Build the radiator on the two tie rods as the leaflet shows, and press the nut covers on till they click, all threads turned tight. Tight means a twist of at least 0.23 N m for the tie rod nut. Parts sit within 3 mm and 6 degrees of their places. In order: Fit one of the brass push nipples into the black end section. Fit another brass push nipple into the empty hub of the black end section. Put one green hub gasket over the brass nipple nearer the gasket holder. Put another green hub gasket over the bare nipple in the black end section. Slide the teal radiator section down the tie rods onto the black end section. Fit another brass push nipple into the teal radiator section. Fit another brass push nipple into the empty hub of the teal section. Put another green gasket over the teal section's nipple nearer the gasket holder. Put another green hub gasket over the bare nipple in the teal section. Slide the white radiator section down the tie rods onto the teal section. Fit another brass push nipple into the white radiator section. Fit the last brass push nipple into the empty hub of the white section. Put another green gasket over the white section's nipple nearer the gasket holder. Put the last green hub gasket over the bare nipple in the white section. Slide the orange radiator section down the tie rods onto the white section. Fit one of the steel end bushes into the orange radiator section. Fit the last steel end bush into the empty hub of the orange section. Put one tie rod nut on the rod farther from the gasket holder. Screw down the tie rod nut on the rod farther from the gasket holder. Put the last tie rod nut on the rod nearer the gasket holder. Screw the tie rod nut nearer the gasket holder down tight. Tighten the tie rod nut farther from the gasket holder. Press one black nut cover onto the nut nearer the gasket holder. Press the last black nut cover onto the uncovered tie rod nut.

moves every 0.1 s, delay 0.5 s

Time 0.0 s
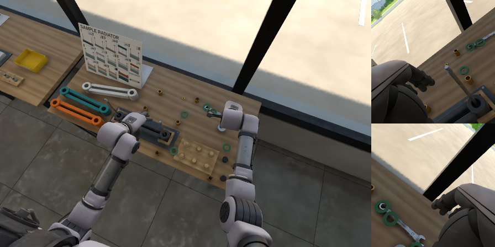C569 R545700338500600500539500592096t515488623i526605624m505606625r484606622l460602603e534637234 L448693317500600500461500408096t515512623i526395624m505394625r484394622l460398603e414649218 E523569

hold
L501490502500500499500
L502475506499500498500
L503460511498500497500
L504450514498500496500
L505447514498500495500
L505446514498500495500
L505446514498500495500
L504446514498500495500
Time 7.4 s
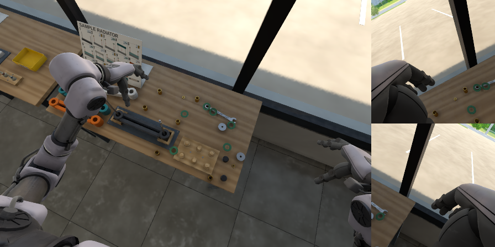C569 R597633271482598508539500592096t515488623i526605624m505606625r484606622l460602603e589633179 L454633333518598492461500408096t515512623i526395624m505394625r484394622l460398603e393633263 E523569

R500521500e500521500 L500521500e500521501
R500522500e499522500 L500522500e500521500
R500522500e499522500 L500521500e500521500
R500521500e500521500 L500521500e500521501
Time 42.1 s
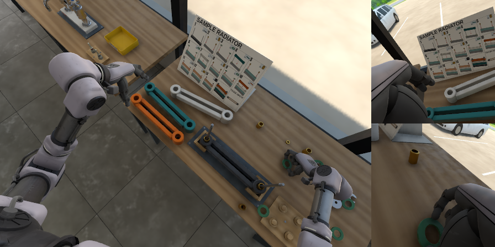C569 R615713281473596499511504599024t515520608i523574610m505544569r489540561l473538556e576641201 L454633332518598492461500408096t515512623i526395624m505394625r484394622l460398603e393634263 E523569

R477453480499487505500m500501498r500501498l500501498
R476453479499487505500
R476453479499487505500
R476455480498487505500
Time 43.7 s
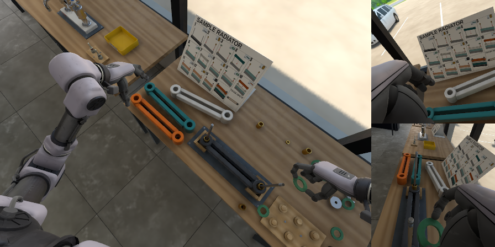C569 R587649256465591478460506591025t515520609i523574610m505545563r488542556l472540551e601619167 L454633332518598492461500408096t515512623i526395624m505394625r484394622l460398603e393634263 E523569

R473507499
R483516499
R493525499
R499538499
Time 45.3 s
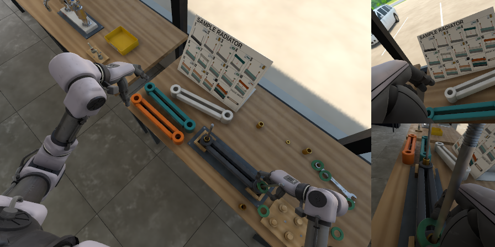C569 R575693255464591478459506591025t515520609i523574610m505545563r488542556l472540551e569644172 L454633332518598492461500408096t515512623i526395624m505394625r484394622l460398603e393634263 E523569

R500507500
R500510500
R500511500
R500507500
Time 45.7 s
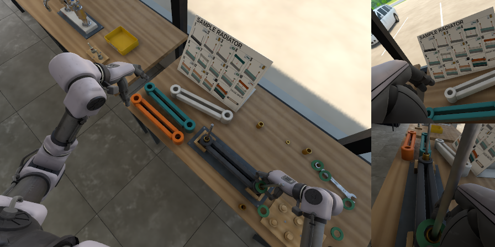C569 R575697256465591478460506591025t515520609i523574610m505545563r488542556l472540551e567645174 L454633332518598492461500408096t515512623i526395624m505394625r484394622l460398603e393634263 E523569

hold
R500500500
hold
Rt501505499i500494499
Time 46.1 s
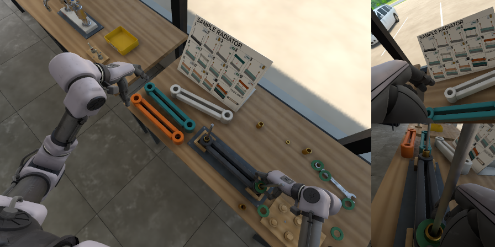C569 R575700256465591478460506591025t515520609i523574610m505545563r488542556l472540551e566646174 L454633332518598492461500408096t515512623i526395624m505394625r484394622l460398603e393634263 E523569

R500499500t500502500i500498500
Rt500499500i500501500
R500498500
R500497500t500498500i500502500
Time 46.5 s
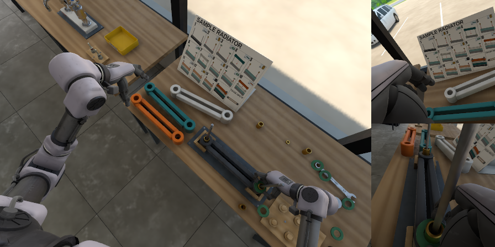C569 R575701256465591478460506591025t515520609i523574610m505545563r488542556l472540551e566646175 L454633332518598492461500408096t515512623i526395624m505394625r484394622l460398603e393634263 E523569

R501492501t500496500i500503500m500499504r500499504l500499503
R504485502m500498507r500499505l500499504
R516477509m500499507r500499505l500499505
R528475515501501499500m500500506r500499505l500499504
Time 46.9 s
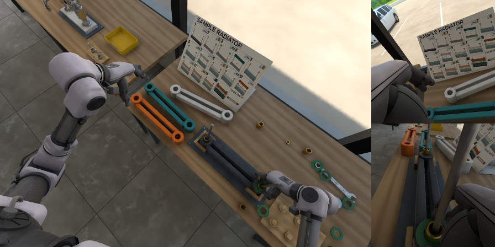C569 R575701256465591478460506591025t515520609i523574610m505545563r488542556l472540551e566646175 L454633332518598492461500408096t515512623i526395624m505394625r484394622l460398603e393634263 E523569

R537481518502506496500m500501504r500499505l500499504
R538493514503512494500
R534503509503515493500m500500502
R532507507504516492500
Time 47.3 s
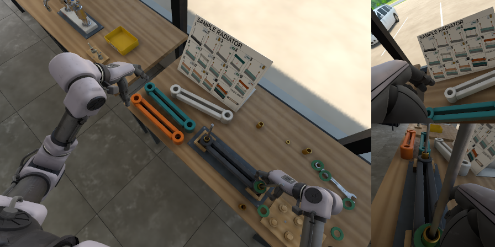C569 R576696256465591478460506591029t515516609i524577610m505543568r488541560l473539554e567645174 L454633332518598492461500408096t515512623i526395624m505394625r484394622l460398603e393634263 E523569

R531509507504516491500
R530509506504517491500
R530509506504517491500
R530510506504517490500
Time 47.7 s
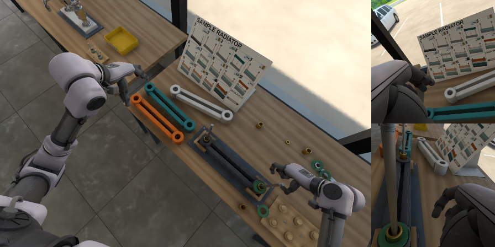C569 R591690263469594485470506595030t515516609i524578610m505544573r489540565l473538559e576642177 L454633332518598492461500408096t515512623i526395624m505394625r484394622l460398603e393634263 E523569

R530510506504517490500
R529510506504517491500
R530510507504516491500
R530510507504516490500
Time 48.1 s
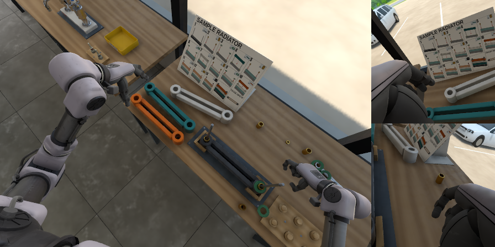C569 R604694266477597496494503600030t515516609i524578610m505543574r489540566l473538559e578641175 L454633332518598492461500408096t515512623i526395624m505394625r484394622l460398603e393634263 E523569

R530510507504517490500
R529510507504517491500
R530510507504517490500
R529510507504517490500
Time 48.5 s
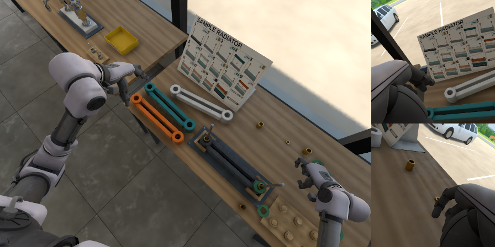C569 R619698270491599506520496598030t515516609i524578610m505543574r489540566l473538559e575642176 L454633332518598492461500408096t515512623i526395624m505394625r484394622l460398603e393634263 E523569

R525509507503515492500
R519507505502511494500
R511504503501506495500
hold
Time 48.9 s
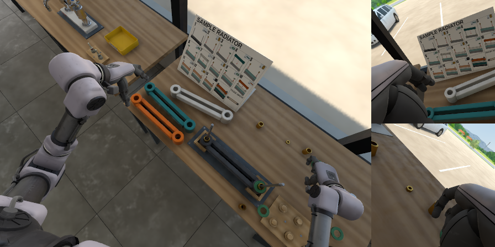C569 R631701272504599511539488591030t515516609i524578610m505543574r489540566l473538559e573644179 L454633332518598492461500408096t515512623i526395624m505394625r484394622l460398603e393634263 E523569

R500501500500501499500
hold
hold
R507503504502505502500
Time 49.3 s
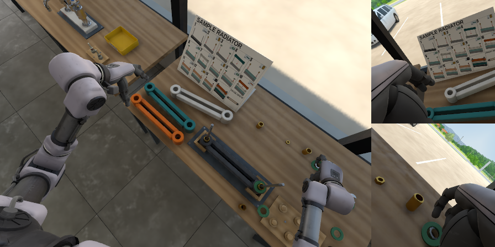C569 R641704275516598513553480582030t515516609i524578610m505543574r489540566l473538559e570645187 L454633332518598492461500408096t515512623i526395624m505394625r484394622l460398603e393634263 E523569

R514506508503511505500
R520508512504515506500
R521509512504515506500
R519514508503512505500
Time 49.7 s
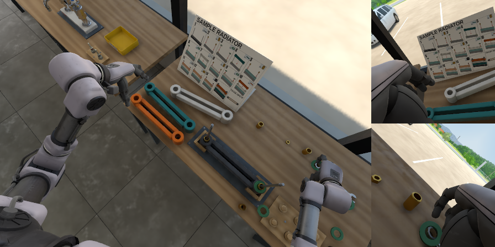C569 R641705275518597513554479581030t515516609i524578610m505543574r489540566l473538559e569645188 L454633332518598492461500408096t515512623i526395624m505394625r484394622l460398603e393634263 E523569

R515517505502509504500
R510517502
R505513500
R502508499
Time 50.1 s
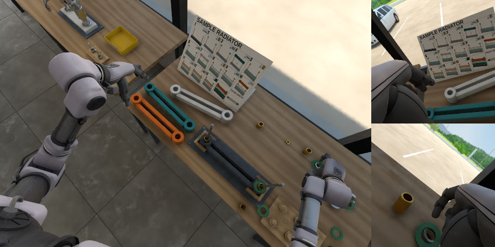C569 R647707279514598515568480571030t515516609i524578610m505543574r489540566l473538559e571644195 L454633332518598492461500408096t515512623i526395624m505394625r484394622l460398603e393634263 E523569

hold
hold
Rt501501500i500498500
R500500500t501504500i500495500
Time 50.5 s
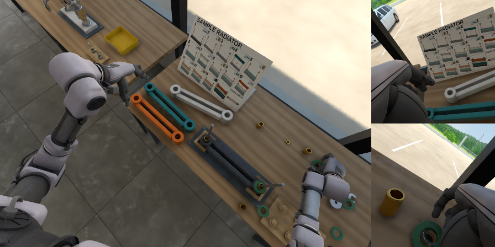C569 R652714281510598517575481563030t515516609i524578610m505543574r489540566l473538559e574641206 L454633332518598492461500408096t515512623i526395624m505394625r484394622l460398603e393634263 E523569

hold
Rt500504500i500495500
Rt500503499i500498499
Rt500505498i500496498m500500498r500500499l500500499
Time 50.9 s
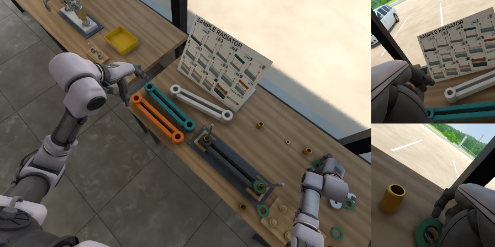C569 R653715280511598517575481563030t515516609i524577610m505543574r489540566l473538559e575640208 L454633332518598492461500408096t515512623i526395624m505394625r484394622l460398603e393634263 E523569

Rt501508498i500494497m500500497r500500497l500500497
Rm500500497
R500499500t501508498i499493498m500500497r500500497l500500498
R500493500m500500497r500500497l500500498
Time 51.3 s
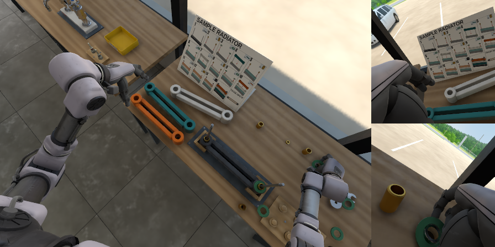C569 R653715281511598517575481563026t515518609i523574610m505543574r489540566l473538559e575640208 L454633332518598492461500408096t515512623i526395624m505394625r484394622l460398603e393634263 E523569

R500484500m500500497l500500498
R501472499500501500500t502508498m500500497r500500497l500500498
R503462497501502502500
R506455494502504504500m500500497r500501497l500501498
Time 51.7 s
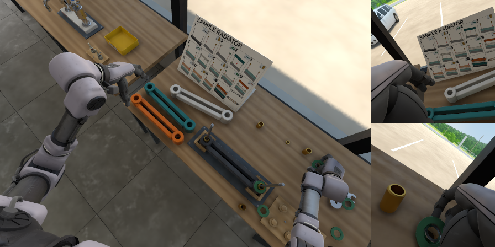C569 R653715281511598516575481563025t515518609i523573609m505543571r489540563l473538556e575640208 L454633332518598492461500408096t515512623i526395624m505394625r484394622l460398603e393634263 E523569

R509450490503507507500
R511449487504509508500m500500497l500501498
R513449486505510509500m500501498r500501499
R513448485506510510500
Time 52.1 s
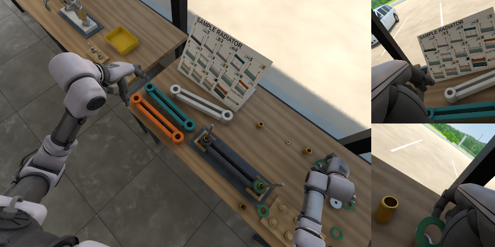C569 R653707280511598517576481562025t514518609i523573609m505543567r489540559l473538554e574641203 L454633332518598492461500408096t515512623i526395624m505394625r484394622l460398603e393634263 E523569

R513448485506510510500m500501499r500501499l500501499
R513448485505510510500
R513449485505510510500
R513449486505510510500
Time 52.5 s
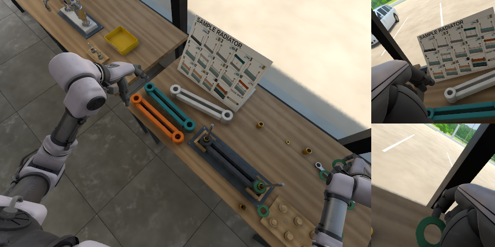C569 R657684275502598522585487551025t515518609i523573609m505544564r488542557l473539552e582639190 L454633332518598492461500408096t515512623i526395624m505394625r484394622l460398603e393634263 E523569

R513451486505510510500
R511456487504509508500
R508466490503506506500
R504481494502503504500
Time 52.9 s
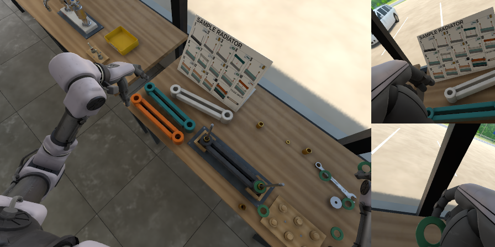C569 R661665270493596529592494539026t515518609i523573609m505545563r488542556l472540551e591632182 L454633332518598492461500408096t515512623i526395624m505394625r484394622l460398603e393634263 E523569

hold
hold
R500500501500500500500
hold
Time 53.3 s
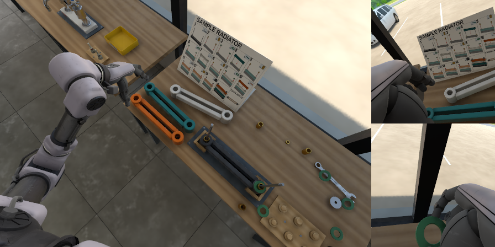C569 R666646265487592536596504526026t515518609i523573609m505545563r488543556l472540551e604618172 L454633332518598492461500408096t515512623i526395624m505394625r484394622l460398603e393634263 E523569

R500500500
hold
B500503499
B500509498
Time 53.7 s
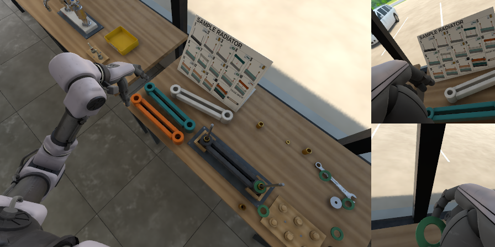C569 R666643264485591538597506525026t515518609i523573609m505545563r488543556l472540551e607613170 L454633332518598492461500408096t515512623i526395624m505394625r484394622l460398603e393634263 E523569

Rt503508498i499494499 B499516496
B499522494
B499528493
B500533492
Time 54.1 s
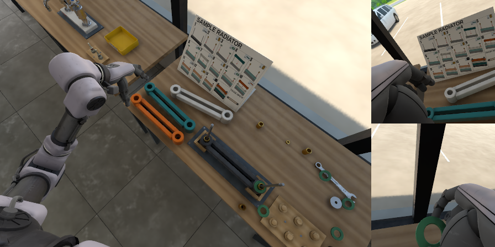C569 R666642264485591538597506525026t515518609i523573609m505545563r488543556l472540551e607613170 L454633332518598492461500408096t515512623i526395624m505394625r484394622l460398603e393634263 E523569

B500539490
B500545488
B499551486
B499554486
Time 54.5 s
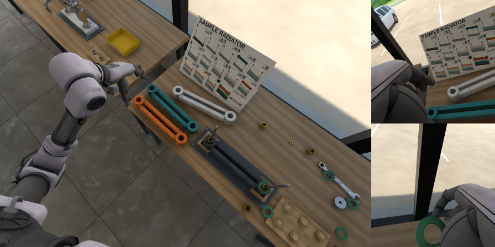C569 R666642264485591538597506525026t516519609i523574610m505545563r488543556l472540551e608613170 L454633332518598492461500408096t515512623i526395624m505394625r484394622l460398603e394634262 E523569

B500558485
B500562484
B500566483
B499570481
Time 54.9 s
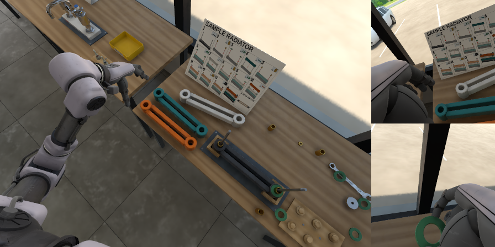C569 R666642264485591538597506525026t516518609i523574610m505545563r488543556l472540551e609613169 L454633332518598492461500408096t515512623i526395624m505394625r484394622l460398603e395634261 E523569

B499572481
B500574481
B500576480
B500576480
